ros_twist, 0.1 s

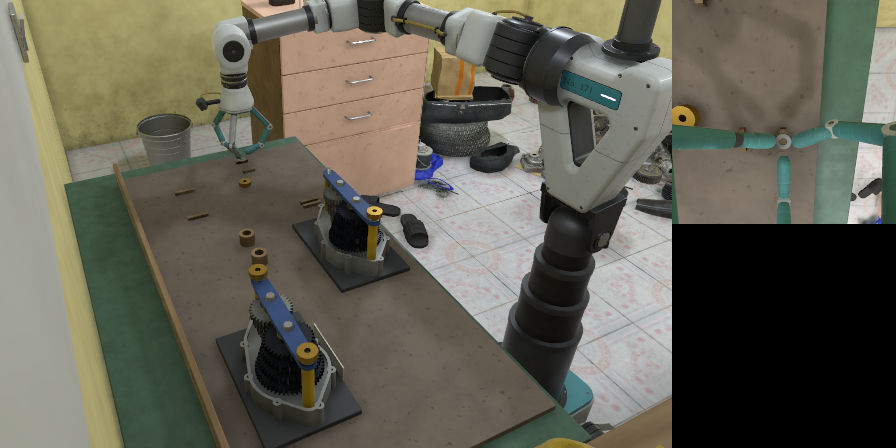R 464 -638 863, 0 0 -100, -56 -83 0, 21, tips 0 -17 167, 14 9 168, -15 8 167. Base. Camera 912 560 1563, -42 -70 -57, -86 51 1

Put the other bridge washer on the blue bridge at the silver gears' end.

twist: {linear: {x: 0.000, y: 0.004, z: -0.048}, angular: {x: 0.00, y: 0.00, z: 0.00}}
gripper: {position: 0.021}
thumb: {thumb_x: 0.000, thumb_y: 0.000, thumb_z: 0.000}
index: {index_x: 0.000, index_y: 0.000, index_z: 0.000}
middle: {middle_x: 0.000, middle_y: 0.000, middle_z: 0.000}
cmd_vel: {linear: {x: 0.000, y: 0.000}, angular: {z: 0.00}}
